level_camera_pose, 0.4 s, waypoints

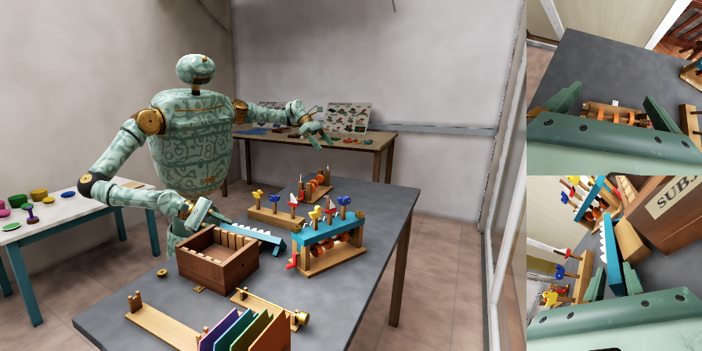R -139 456 878, 90 37 -21, -41 60 -68, 31. L 257 283 1273, 57 71 -42, -57 -2 -82, 110. Base. Camera 503, -1 31 95, 100 4 0
R465614470590537479459560432031 L564571568557571458443498418110 B500500500

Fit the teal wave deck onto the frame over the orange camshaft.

R465614470591538480460560431000
